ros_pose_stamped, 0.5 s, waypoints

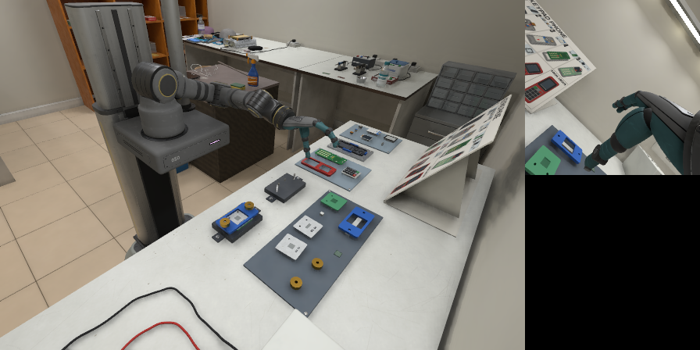R 551 164 966, 68 -1 -73, 73 0 68, 81, tips 13 -10 103, 18 89 104, 3 90 105. Base. Camera 830 -397 1315, -52 62 -59, 74 67 4
pose: {position: {x: 0.5506, y: 0.1641, z: 0.9661}, orientation: {x: 0.659, y: 0.657, z: 0.257, w: 0.262}}
gripper: {position: 0.0806}
thumb: {thumb_x: 0.0127, thumb_y: -0.0104, thumb_z: 0.1033}
index: {index_x: 0.0178, index_y: 0.0891, index_z: 0.1043}
middle: {middle_x: 0.0034, middle_y: 0.0897, middle_z: 0.1053}
base: {forward: 0.0000, left: 0.0000, turn_left: 0.000}

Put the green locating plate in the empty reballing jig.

pose: {position: {x: 0.5903, y: 0.1646, z: 0.8968}, orientation: {x: 0.705, y: 0.704, z: 0.062, w: 0.060}}
thumb: {thumb_x: 0.0126, thumb_y: -0.0103, thumb_z: 0.1033}
index: {index_x: 0.0178, index_y: 0.0890, index_z: 0.1043}
middle: {middle_x: 0.0034, middle_y: 0.0896, middle_z: 0.1053}
